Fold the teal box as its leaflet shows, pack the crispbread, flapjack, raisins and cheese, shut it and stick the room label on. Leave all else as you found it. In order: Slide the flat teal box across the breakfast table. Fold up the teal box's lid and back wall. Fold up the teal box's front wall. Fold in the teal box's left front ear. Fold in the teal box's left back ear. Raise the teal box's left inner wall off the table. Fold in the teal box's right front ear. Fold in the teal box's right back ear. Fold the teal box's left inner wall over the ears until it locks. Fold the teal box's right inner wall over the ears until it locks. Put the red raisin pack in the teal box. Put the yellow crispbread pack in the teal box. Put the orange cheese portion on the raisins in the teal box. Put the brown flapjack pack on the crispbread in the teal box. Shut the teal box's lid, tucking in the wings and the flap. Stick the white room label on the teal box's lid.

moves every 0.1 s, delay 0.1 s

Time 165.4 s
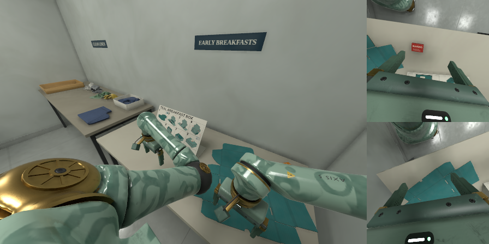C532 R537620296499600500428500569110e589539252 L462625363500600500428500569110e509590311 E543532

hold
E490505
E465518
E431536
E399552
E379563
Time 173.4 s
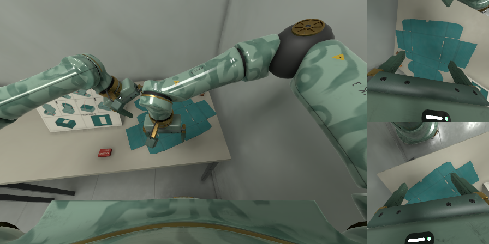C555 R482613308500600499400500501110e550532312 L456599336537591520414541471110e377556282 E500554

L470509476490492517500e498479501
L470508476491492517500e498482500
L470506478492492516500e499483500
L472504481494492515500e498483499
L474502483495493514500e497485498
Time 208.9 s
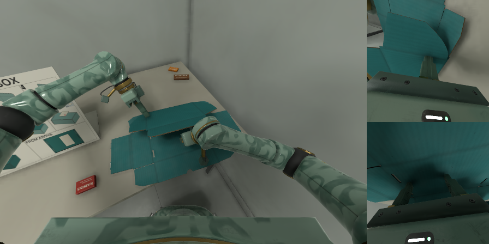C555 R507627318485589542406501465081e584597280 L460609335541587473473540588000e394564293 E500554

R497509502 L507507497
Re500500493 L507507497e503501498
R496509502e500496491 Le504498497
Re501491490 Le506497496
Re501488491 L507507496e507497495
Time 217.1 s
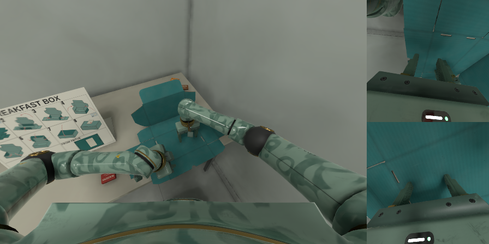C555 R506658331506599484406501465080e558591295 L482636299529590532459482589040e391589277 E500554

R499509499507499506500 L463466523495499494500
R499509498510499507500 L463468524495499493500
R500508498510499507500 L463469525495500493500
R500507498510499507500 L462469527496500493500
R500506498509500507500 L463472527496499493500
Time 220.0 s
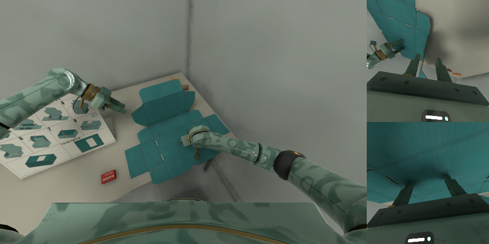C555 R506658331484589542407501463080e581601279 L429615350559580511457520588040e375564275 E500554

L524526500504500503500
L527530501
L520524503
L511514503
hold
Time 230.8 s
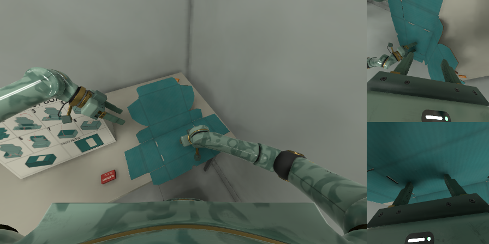C555 R506658331485591539407501463080e580601281 L438607325553585509454520586085e366557262 E500554

R501513498483501497500 L531531467498500510500
R501513498483501497500 L537532475498500509500
R501512498484500497500 L541533478498500509500
R501512498484500497500 L542533481498500509500
R501512498484500497500 L543533481498500509500
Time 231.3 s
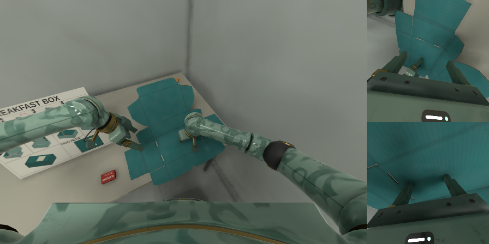C555 R506658331495599515407501464080e572597288 L456624311538592506450515586100e373567271 E500554

R501511498484500497500 L542533481498500509500
R501511498485500497500 L542533481498500509500
R501510498485500497500 L541532483499500509500
R501510498485501497500 L540529485503500508500
R501510498486501497500 L537524488509501506500
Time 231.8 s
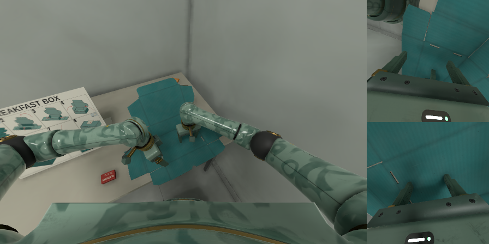C555 R506658331504599490407500464080e561592294 L478640301523597506449507585100e394584284 E500554

R501511498491500499500 L534518491514502504500
R501511497495500501500 L532516494518502503500
L532515495520502502500e533524496
L530513496519502501500
L519507497512502501500
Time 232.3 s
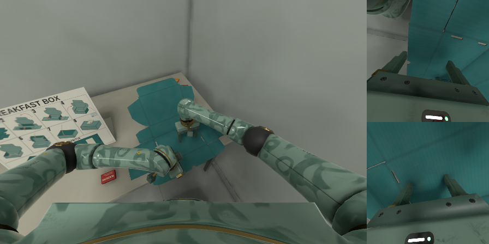C555 R506658331507598483406500465080e557590295 L495649298518592534452478585100e412597284 E500554

hold
L500501501
hold
hold
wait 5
L499512501
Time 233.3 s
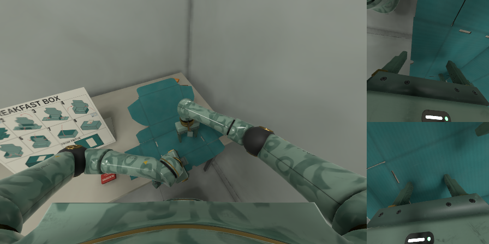C555 R506658331507598483406500465080e557590295 L496650297518591538453474584100e414598283 E500554

L498522502500500499500
L496520505
L495509510
L495498510
L496490509
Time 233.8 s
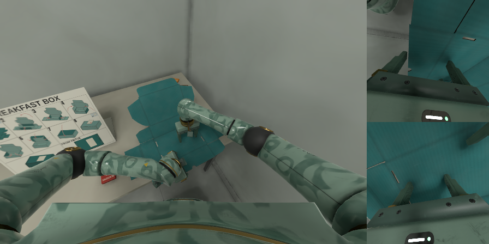C555 R506658331507598483406500465080e557590295 L495656299519591538452475584100e413599282 E500554

L496483510
R501511497 L495478512
L493475516500499500500e494487511
L492474520499499499500e491483513
L488477528496499498500e484477513
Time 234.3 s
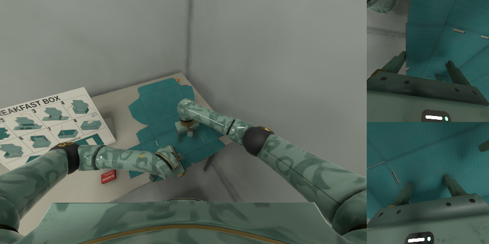C555 R506658331507598483406500465080e557590295 L493648302520591536453477585102e410594285 E500554

L483482533493500496500
L477489534491501495500
R502512497 L474496532491501495500
L474502530492501496500
L477508528494501497500
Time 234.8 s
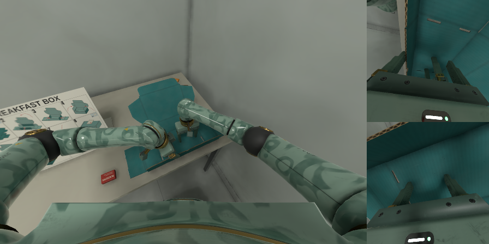C555 R506658331507598483406500465080e557590295 L483640317528594522454493588101e397581289 E500554

L481513525496501498500
L484515521497500499500
R502511497 L490511513
hold
hold
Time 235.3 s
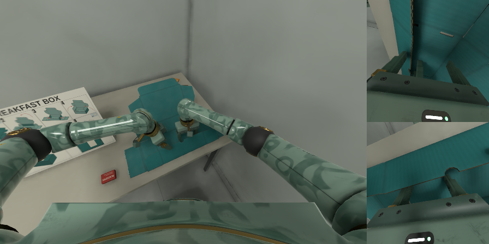C555 R506658331507598483406500465080e557590295 L477645326531594515454501589101e395580288 E500554

hold
hold
hold
L492493484501503502500
L485486464502504502500
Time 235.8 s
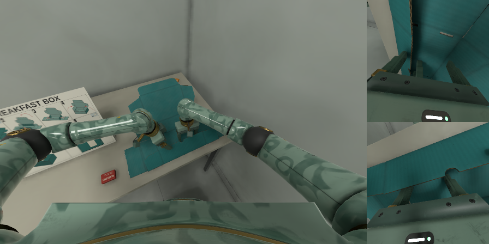C555 R506658331507598483406500465080e557590295 L477645326531594515454501589101e395580288 E500554

L480490451501503502500
L478501449499502504500
L475510450497501507500
L473515455495500509500
L472517473495500508500
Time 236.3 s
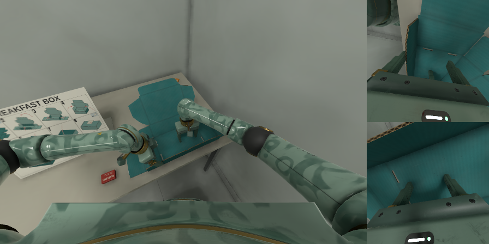C555 R506658331507598483406500465080e557590295 L465644301525596513458498591100e381578275 E500554

L474516496496500506500
L480512520
L488506537
L498503544500500501500
L509503542
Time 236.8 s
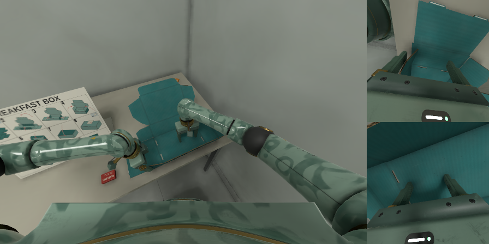C555 R506658331507598483406500465080e557590295 L455650307518598509458499591101e381576276 E500554

L523506534
L534509524
L537509512
L535507504
L531506498
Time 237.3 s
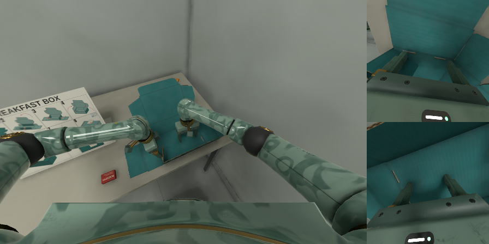C555 R506658331507598483406500465080e557590295 L469653319518598509458499591100e396582287 E500554

L527505497
L517503498
L503500500
L479496502
L458492502
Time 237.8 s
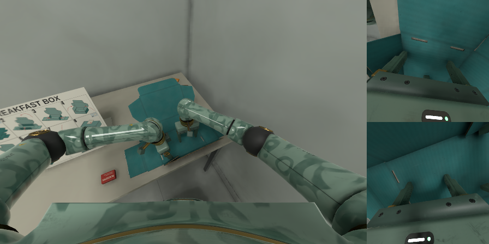C555 R506658331507598483406500465080e557590295 L477654318518598510458499591100e401585289 E500554

L447490497
L447490490500500500510
L448493485502500501500
L448495485504500502500
L451498497505500503500
